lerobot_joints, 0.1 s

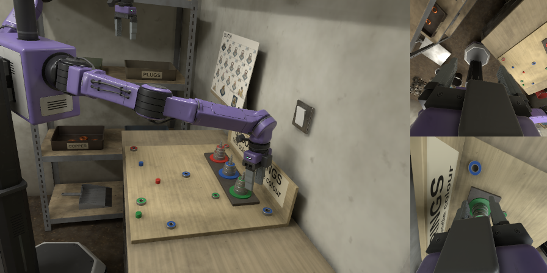R joints 79 81 88 46 -58 -92 87, 392 -761 954, 0 -7 -100, -100 8 0, 47. L joints 150 7 48 69 12 -115 79, 492 50 1316, 0 0 -100, 0 -100 0, 94. Torso joints 818. Base. Camera -412 -1122 1481, 74 54 -40, 62 -78 11
{"right_j1.pos": 79.0, "right_j2.pos": 81.1, "right_j3.pos": 88.1, "right_j4.pos": 45.9, "right_j5.pos": -58.4, "right_j6.pos": -92.4, "right_j7.pos": 87.2, "right_grip.pos": 50, "left_j1.pos": 150.1, "left_j2.pos": 6.6, "left_j3.pos": 48.3, "left_j4.pos": 68.9, "left_j5.pos": 12.1, "left_j6.pos": -115.2, "left_j7.pos": 78.9, "left_grip.pos": 100, "t1.pos": 818.1, "forward.pos": 0.0, "left.pos": 0.0, "turn_left.pos": 0.0}

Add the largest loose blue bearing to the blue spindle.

{"right_j1.pos": 76.9, "right_j2.pos": 79.9, "right_j3.pos": 86.9, "right_j4.pos": 42.2, "right_j5.pos": -61.1, "right_j6.pos": -85.2, "right_j7.pos": 71.6, "right_grip.pos": 50, "left_j1.pos": 150.1, "left_j2.pos": 6.5, "left_j3.pos": 48.3, "left_j4.pos": 68.8, "left_j5.pos": 12.2, "left_j6.pos": -115.2, "left_j7.pos": 79.0, "left_grip.pos": 100, "t1.pos": 818.1, "forward.pos": 0.0, "left.pos": 0.0, "turn_left.pos": 0.0}
